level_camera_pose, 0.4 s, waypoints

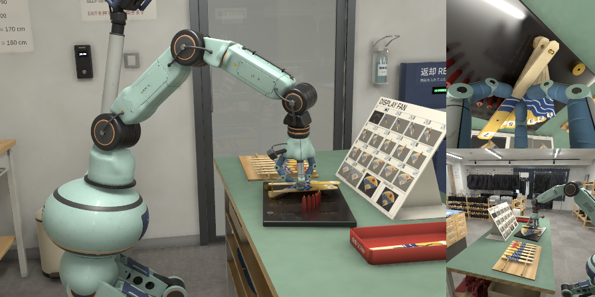R 196 394 1259, 0 98 18, -2 -18 98, 22, tips 0 -21 132, 15 10 132, -15 9 132. Base. Camera 452, -1 22 98, 100 3 0
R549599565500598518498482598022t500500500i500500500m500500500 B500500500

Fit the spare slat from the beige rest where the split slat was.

R549601565500598518498482598007t500502499i498499499m501498498
